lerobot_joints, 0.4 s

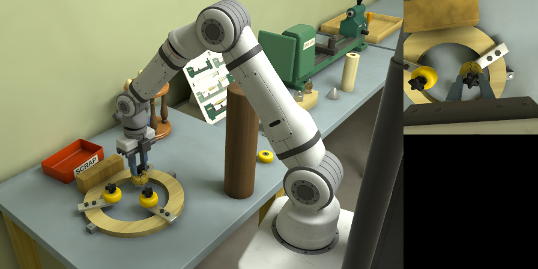R joints 2 31 107 0 41 -169, 576 -17 81, 0 0 -100, -23 -97 0, 30. Torso joints 582. Base. Camera -84 821 837, 40 -75 -52, -88 -47 0
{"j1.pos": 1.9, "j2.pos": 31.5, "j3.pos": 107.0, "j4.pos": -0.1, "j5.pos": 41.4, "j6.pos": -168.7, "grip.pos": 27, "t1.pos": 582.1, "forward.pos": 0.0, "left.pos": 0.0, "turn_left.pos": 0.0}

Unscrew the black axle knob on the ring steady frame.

{"j1.pos": 2.0, "j2.pos": 31.1, "j3.pos": 106.8, "j4.pos": 0.2, "j5.pos": 42.0, "j6.pos": -161.6, "grip.pos": 39, "t1.pos": 582.7, "forward.pos": -0.2, "left.pos": 0.0, "turn_left.pos": 0.0}
